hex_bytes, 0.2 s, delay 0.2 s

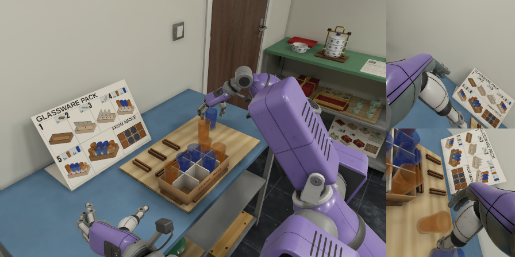R 99 652 1066, -7 95 31, -98 0 -22, 70, tips 15 4 124, 24 89 125, 7 89 125, -10 40 66. L -149 497 416, -7 33 94, 100 5 6, 96, tips 15 12 123, 21 -106 124, 4 -106 125, -13 -107 122. Base. Camera 815, 2 56 83, 100 -3 0

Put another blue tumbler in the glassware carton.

6377628EF7FC7EB7F1469800800800800800800800800800800800800800800800800800800000800800800800800800800800800800800800800800800
